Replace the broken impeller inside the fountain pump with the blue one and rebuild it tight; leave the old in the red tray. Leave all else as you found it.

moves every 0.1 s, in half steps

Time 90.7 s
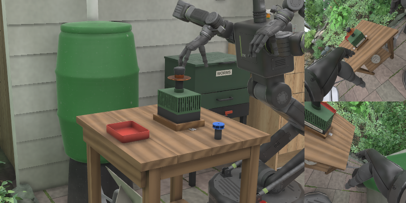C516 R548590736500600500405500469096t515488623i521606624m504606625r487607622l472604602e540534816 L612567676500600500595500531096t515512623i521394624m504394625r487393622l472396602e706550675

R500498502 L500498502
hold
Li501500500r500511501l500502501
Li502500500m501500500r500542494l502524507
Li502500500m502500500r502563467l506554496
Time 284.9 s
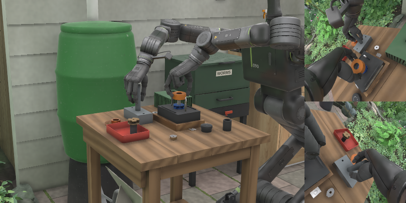C516 R487611661500600500443500418031t515524625i523570625m506570625r490540566l479539560e521552757 L526602652500600500600500509046t515485624i524423625m506424625r490457556l478459551e609539601

hold
Rt500506500i500496501m500495500 L500500500
L500502500
Rt500506500i500495500m500495500 L500506500
Rt500505500i500493500m500495500 L500508502
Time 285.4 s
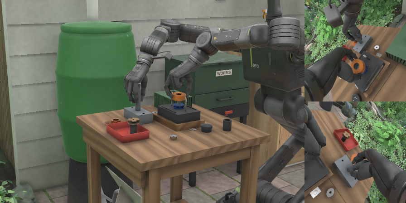C516 R486611661500600500443500418020t515530625i523565626m506565626r490540566l479539560e521552757 L526603652500600500600500509046t515485624i524423625m506424625r490457556l478459551e608539601

Rt500505500i500493500m500495500 L502510502498500498500
Rt500500499i500494500m500499500 L502510502
Rt500503499i500498499m500498499 L502510500500500500500
Rt501511497i500495498m500495498r500500499l500500499 L502510500
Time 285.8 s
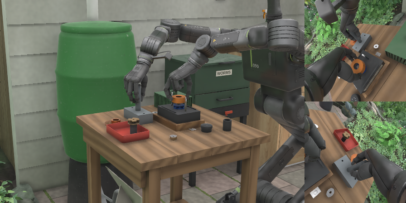C516 R486611661500600500443500418016t515530625i524560626m506563626r490540566l478539560e521552756 L526606652501600500600499509046t515485624i524423625m506424625r490457556l478459551e608540602

Rt501519494i499493497m500492496r500500497l501500497 L502508500
Rt501517495m500493497 L502510500
Rr500500497l501501497 L502510502
Rm500492497r500500497l501500497 L502512500
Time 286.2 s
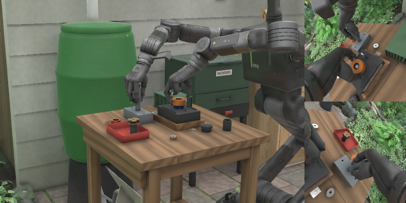C516 R486611661500600500443500418014t515532624i524560625m506562625r490540562l479540556e521552756 L526608652501600500600499509046t515485624i524423625m506424625r490457556l478459551e607542601

Rr500500497l500500498 L502510502
Rt501516495i499493498r500500497l500500498 L502510500
Rt502517495r500500497l500500498 L502512500
R502498500i498492498l500501498 L502498500
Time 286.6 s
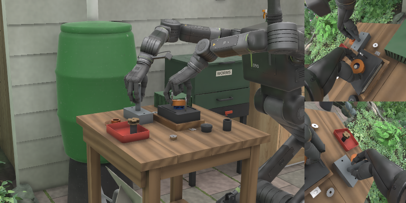C516 R487611661500600500443500418014t516532624i524560626m507563625r491540559l479540553e521552757 L526610652501600500600499509046t515486624i524424625m506424625r490457556l478459551e607543601

R502498500t502517494i498492497m499491496r500501498l500501498
hold
hold
Rr499501499l500501499
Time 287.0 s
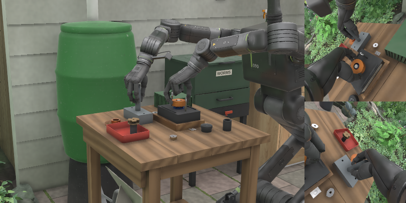C516 R487611661500600500443500418014t516532624i524560625m506562625r491541557l479541552e520552757 L526609652501600500600499509046t515486624i524424625m506424625r490457556l478459551e607543601

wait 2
Rt502518494r500502499 L502498500
Ri498491497 L500500498
hold
Rt502519494m500491496 L503500497
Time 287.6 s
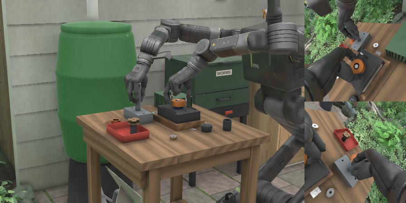C516 R487611661500600500443500418014t516532624i524560625m506562625r490543556l478542551e521552757 L525609652501600500600499509046t515486624i524424625m506424625r490457556l478459551e607543601

L506500499
L506500501
L505502503
L503502503
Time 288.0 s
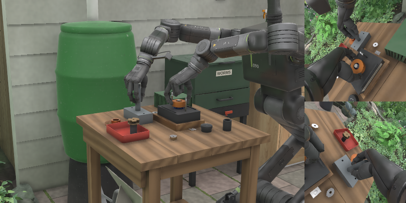C516 R486611661500600500443500418014t516533624i524560625m507563625r490543556l478542551e520552757 L526610652501600500600499509046t515486624i524424625m506424625r490457556l478459551e607543601

hold
L498500502
hold
L498500500
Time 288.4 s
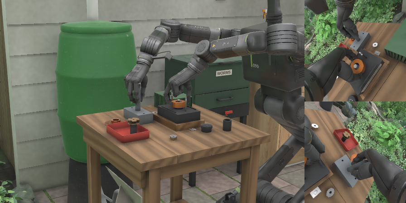C516 R486611661500600500443500418014t516533624i524560625m507563625r490543556l478542551e521552757 L526611652501600500600499509046t515486624i524424625m506424625r490457556l478459551e607544601

L502500498
hold
L503500497
L504500501
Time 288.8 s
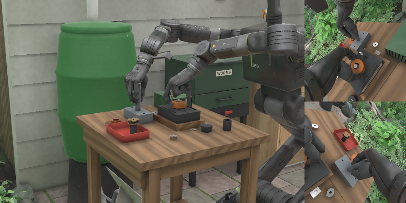C516 R487611661500600500443500418014t516533624i524560625m507563625r490543556l478542551e521552757 L526611652501600500600499509046t515486624i524424625m506424625r490457556l478459551e607544601

hold
hold
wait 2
L502500500
L502504500
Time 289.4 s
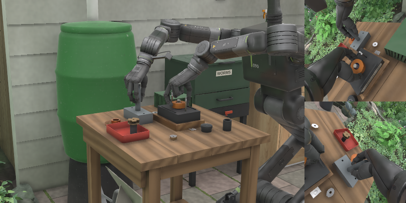C516 R487611661500600500443500418014t516533624i524560625m507563625r490543556l478542551e521552757 L526611652501600500600499509046t515486624i524424625m506424625r490457556l478459551e607544601

hold
L502502502
L502500502
hold
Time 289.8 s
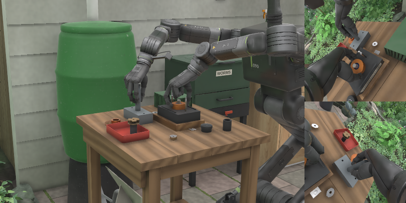C516 R487611661500600500443500418014t516533624i524560625m507563625r490543556l478542551e521552757 L526612652501600500600499509046t515486624i524424625m506424625r490457556l478459551e607545601

hold
R502496500 Lt500485498i499507499m500508497l500499500
R502492500 Lt500496500i500502500m500502500l500499500
R502486502 L502498500500498500500t500501500i500499500m500499500l500501500
R502480502 L502496500t500501500i500499500m500499500l500501500
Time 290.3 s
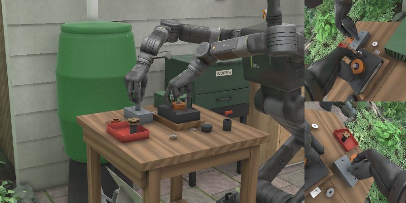C516 R486610661500600500443500418014t516533624i524560625m507563625r490543556l478542551e521552757 L526612652501600500600499509048t515487624i524423625m506424626r490457556l478458551e607545601

R502468502 L502482502t500501500i500498500m500498500
R504456499 L502464500500502500500t500502500i500498500m500498500
R506438499t502521493i498490497m499490496 L502436498500500500500t500506500i500494500m500492500r500501502l501500501
R510426498 L502420489500496502500i500493500m500492500r500503503l501500503e516462501
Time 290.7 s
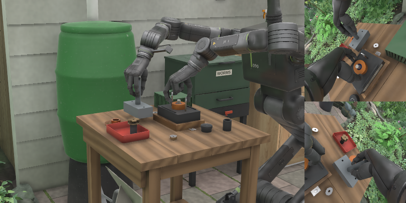C516 R487603661500600500443500418014t516533624i524560625m506563625r490543556l478542551e521549757 L526606652501600500600499510056t515490624i524419625m506419626r490457557l478459551e608542601

R518420496t502520493 L499426465503490503500t500503500r500502506l501502504e525466493
R527420494 L494446436505484503500r500501504l501501505
R539428492e511458494 L490474406509478502500r500500503l500500503
R548434488 L487496392509474502500r500500502l500500503
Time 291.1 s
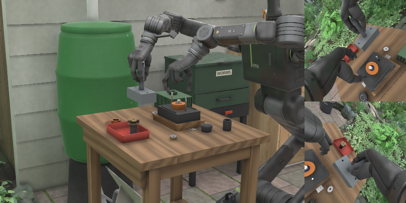C516 R491588660500600500443500418013t516533624i523560626m506563625r490543556l478542551e523542757 L524595641499600503598501519064t515493624i524414625m506414626r490460562l479461557e614538598

R559440487500498500500 L488518384509470504500r500500502
R567450486 L491530389509468504500r500500502
R581454485 L490542396509468504500r500500502l501500501
R596458482 L489552402509470504500r500500502l501500501e513536483
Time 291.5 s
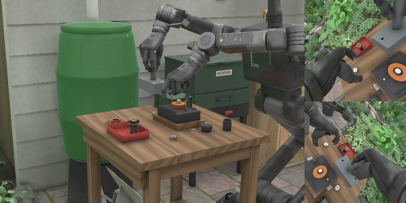C516 R504578657500600500443500418013t516533624i523560626m506563625r490543556l478542551e525535756 L521601619495599509592501540064t515493624i524414625m506414626r490460565l479461559e619544592

R606470479e516464478 L492568414507472505500e505540487
R602486478e515468474 L494578432507476505500e500542490
R578506483e511480475 L498572460505482503500
R553520491 L500562482502488502500
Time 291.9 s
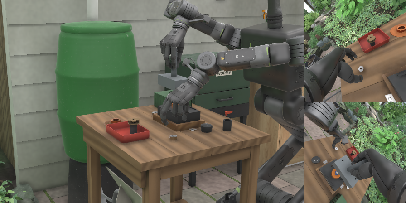C516 R523575652500600500443500418013t516533624i523560626m506563625r490543556l478542551e528529752 L520615605491599514584500554064t515493624i524414625m506414626r490460566l479461559e620552590

R528524498 L499544496500492502500
R513520501500498500500 L500530502
R502512502 L500514502
R502506502 L500508502500500500500
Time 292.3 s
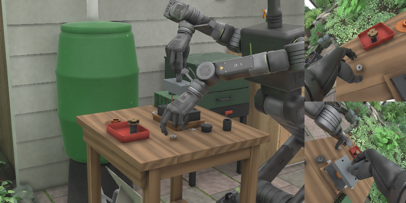C516 R527579652500600500444500417013t516533624i523560626m506563625r490543556l478542551e528530751 L520622604490599514582500557064t515493624i524414625m506414626r490460566l479461559e619556590

R502502502 L500502502
hold
hold
hold
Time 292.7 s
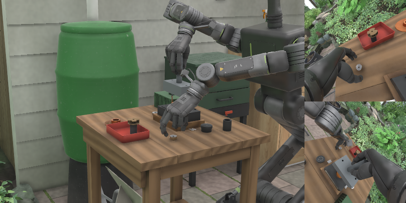C516 R527580652500600500444500417013t516533624i523560626m506563625r490543556l478542551e527530751 L520623604490599514582500557064t515493624i524414625m506414626r490460566l479461559e619556590

R501498504
R499500504500502498500
R499504504
R501508504498500498500
